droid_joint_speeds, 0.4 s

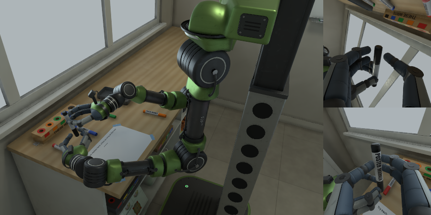R joints -48 17 97 42 -45 62, 532 318 965, 78 57 -26, 59 -81 -2, 9, tips 0 -12 143, 12 14 146, -12 14 146. L joints 44 -6 108 72 -63 -149, 514 322 900, 59 -81 0, 78 57 -26, 26, tips 0 22 145, 12 -21 147, -12 -21 147. Torso joints 518. Base. Camera -69 916 1583, 30 -76 -57, -92 -39 4

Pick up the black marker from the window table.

[0.00, 0.00, 0.00, 0.00, 0.00, 0.00, 1.00, 0.000, 0.000, 0.000, 0.000, 0.000, 0.000, 0.000, 0.000, 0.000, -0.01, 0.00, 0.00, 0.00, 0.01, 0.00, 0.78, 0.000, 0.000, 0.000, 0.000, 0.000, 0.000, 0.000, 0.000, 0.000, 0.000, 0.000, 0.000, 0.000]
